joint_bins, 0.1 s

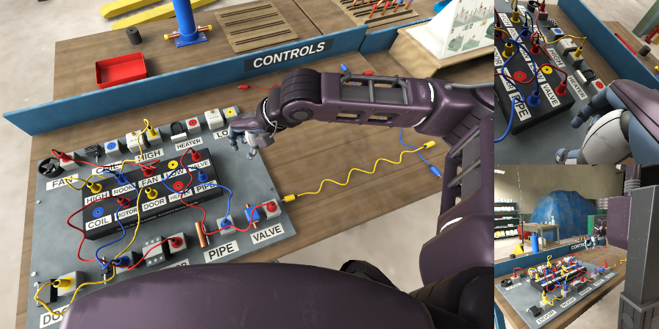R joints 77 41 -88 125 68 -58 41, 380 8 173, -24 6 -97, 63 77 -10, 16, tips 12 19 104, 13 59 105, 5 36 62, -9 34 55, -18 33 50. Torso joints 726. Base. Head 0 62. Camera 115 -2 608, 47 0 -88, 0 -100 0

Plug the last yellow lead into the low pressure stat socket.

134 142 122 133 122 126 123 51 128 128 128 128 128 128 128 128 128 128 128 128 128 128 128 128 128 128 128 128 128
